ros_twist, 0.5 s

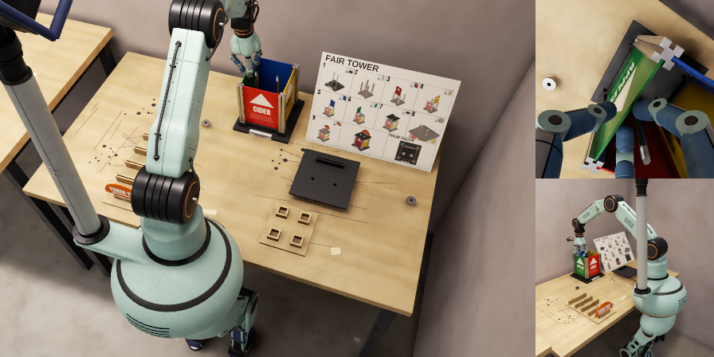R 600 49 203, 3 -2 -100, -1 -100 2, 19, tips 0 -18 147, 16 9 147, -15 9 147. Base. Camera -462 -406 1252, 53 20 -82, 33 -95 -2

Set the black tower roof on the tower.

twist: {linear: {x: -0.098, y: -0.105, z: 0.108}, angular: {x: 0.00, y: 0.02, z: 0.38}}
gripper: {position: 0.043}
thumb: {thumb_x: 0.000, thumb_y: -0.023, thumb_z: -0.001}
index: {index_x: 0.019, index_y: 0.012, index_z: -0.001}
middle: {middle_x: -0.021, middle_y: 0.011, middle_z: 0.000}
cmd_vel: {linear: {x: 0.000, y: 0.000}, angular: {z: 0.000}}
